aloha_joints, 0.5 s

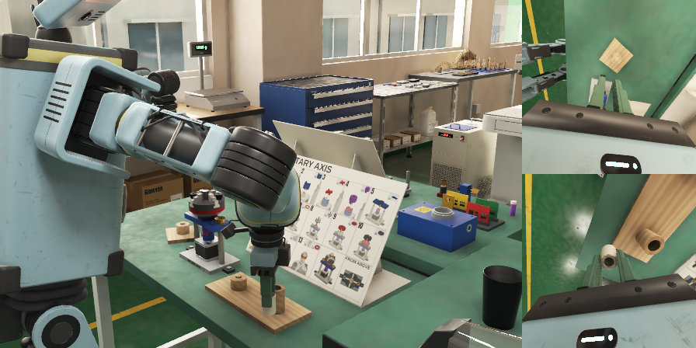R joints 73 84 -99 130 63 -65 103, 258 -384 91, 1 0 -100, 78 62 0, 28. L joints 82 45 -70 119 83 -102 -20, 383 195 259, 0 0 -100, 100 -2 0, 15. Torso joints 509. Base. Camera -389 -1135 643, 62 73 -28, 76 -65 -2
[1.436, 0.793, -1.224, 2.085, 1.443, -1.786, -0.349, 0.14, 1.279, 1.473, -1.733, 2.267, 1.097, -1.138, 1.805, 0.25, 0.509, 0.000, 0.000, 0.000]

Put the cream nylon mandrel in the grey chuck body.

[1.442, 0.794, -1.220, 2.090, 1.446, -1.789, -0.345, 0.14, 1.497, 1.106, -1.673, 2.363, 1.253, -1.425, 1.977, 0.00, 0.508, 0.000, 0.000, 0.000]
